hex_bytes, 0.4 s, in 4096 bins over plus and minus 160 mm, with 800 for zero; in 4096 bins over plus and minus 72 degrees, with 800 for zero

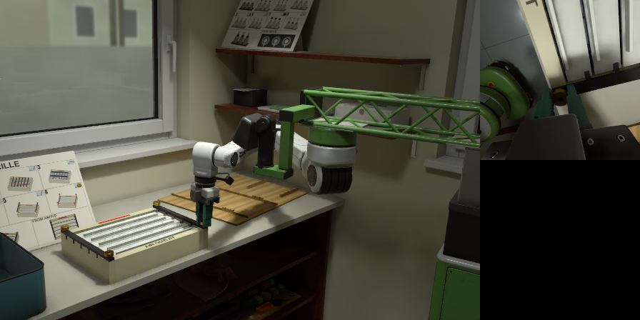R -99 586 1488, -2 100 -1, -65 0 76, 24. Base. Camera 678, 1 25 97, 100 -3 0

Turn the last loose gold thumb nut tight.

7F78018008017FFCA6DA6800800800
